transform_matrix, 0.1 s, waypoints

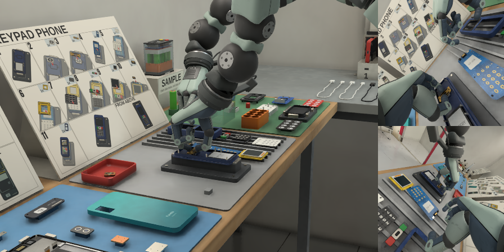R 531 -74 54, -10 0 -99, -1 100 0, 35, tips 13 7 93, 13 72 94, 5 36 62, -8 33 55. L 481 65 32, -2 2 -100, -100 -6 2, 2, tips 15 -27 91, 15 -48 92, 5 -37 55, -8 -35 49. Base. Camera 62 909 354, 43 -86 -28, -90 -44 -2
right matrix: -0.995 -0.008 -0.102 0.531 -0.008 1.000 0.003 -0.074 0.102 0.004 -0.995 0.054; gripper: 0.035; thumb: 0.013 0.007 0.093; index: 0.013 0.072 0.094; middle: 0.005 0.036 0.062; ring: -0.008 0.033 0.055
left matrix: 0.056 -0.998 -0.024 0.481 -0.998 -0.056 0.019 0.065 -0.021 0.023 -1.000 0.032; gripper: 0.002; thumb: 0.015 -0.027 0.091; index: 0.015 -0.048 0.092; middle: 0.005 -0.037 0.055; ring: -0.008 -0.035 0.049
base: 0.000 0.000 0.000

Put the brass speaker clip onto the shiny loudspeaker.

right matrix: -0.994 -0.001 -0.108 0.531 -0.002 1.000 0.002 -0.074 0.108 0.002 -0.994 0.054; gripper: 0.036; thumb: 0.013 0.006 0.093; middle: 0.005 0.037 0.062; ring: -0.008 0.034 0.055
left matrix: 0.047 -0.999 -0.022 0.481 -0.999 -0.048 0.019 0.065 -0.020 0.021 -1.000 0.031; gripper: 0.001; thumb: 0.015 -0.026 0.091; index: 0.015 -0.046 0.092; middle: 0.005 -0.037 0.056
